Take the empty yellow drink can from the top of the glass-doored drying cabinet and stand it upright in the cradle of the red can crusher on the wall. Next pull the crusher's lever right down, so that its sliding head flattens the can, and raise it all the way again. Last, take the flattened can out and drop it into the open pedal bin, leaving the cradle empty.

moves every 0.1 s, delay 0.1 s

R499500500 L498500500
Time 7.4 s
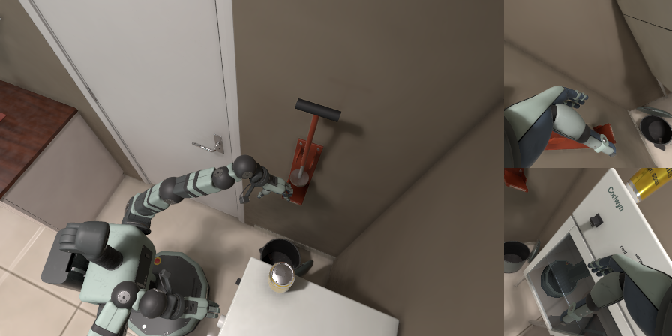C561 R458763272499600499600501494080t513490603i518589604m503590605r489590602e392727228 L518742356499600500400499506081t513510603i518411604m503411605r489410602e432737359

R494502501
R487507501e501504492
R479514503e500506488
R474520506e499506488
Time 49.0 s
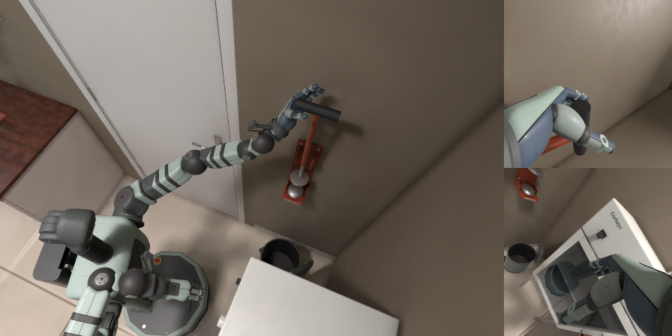C561 R446755283500600499600500494080t513490603i518589604m503590605r489590602e393706227 L537660389553424462462518409081t513507604i518414605m504414606r489410602e446742391

L486519513r500503500
L479529515501500501500
L479535513507499503500
L484536507513498504500r500501500
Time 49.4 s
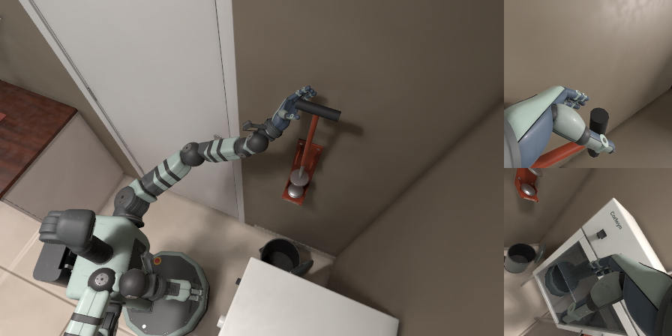C561 R446755283500600499600500494080t513490603i518589604m503590605r489590602e393706227 L531670395555426461462519410081t513508604i518414605m504414606r489413602e439750408

L489534500517498505500
L493530496518498506500
L495528495519498507500
L496527495519499507500
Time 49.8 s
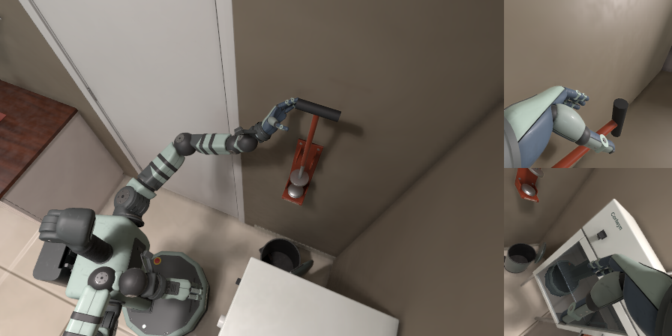C561 R446755283500600499600500494080t513490603i518589604m503590605r489590602e393706227 L528684396561440449463535414081t513507604i518414605m504414606r489414602e432754417

L495526496518499506500
L495525496518498506500
L496526495518498506500
L497526494518498507500
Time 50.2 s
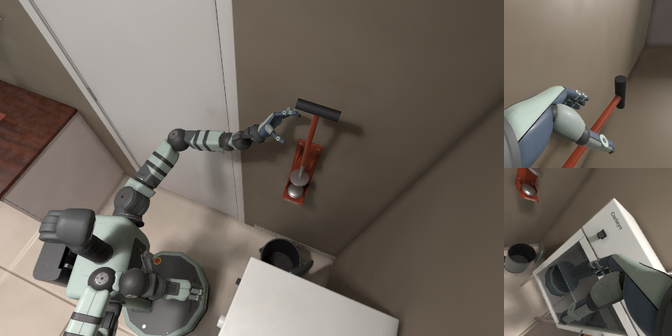C561 R446755283500600499600500494080t513490603i518589604m503590605r489590602e393706227 L527698394568465436460556427081t513507604i518414605m504414606r489414602e423757425

L497525493518498507500e489506508
L497526493518498506500
L497527494518498507500
L497526494518498507500
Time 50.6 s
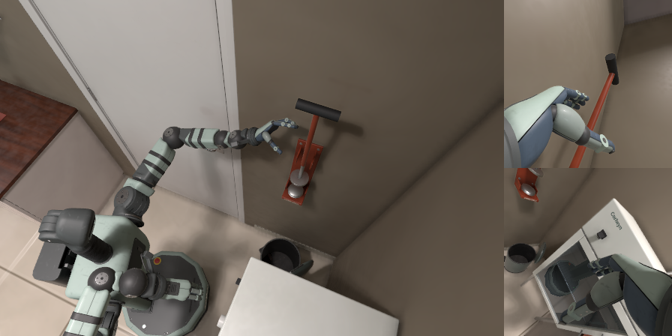C561 R446755283500600499600500494080t513490603i518589604m503590605r489590602e393706227 L526711391572490432456569443081t513507604i518414605m504414606r489414602e417759428

L497526494518498507500
L497526493518498507500
L497526492518498507500
L497527493518498507500
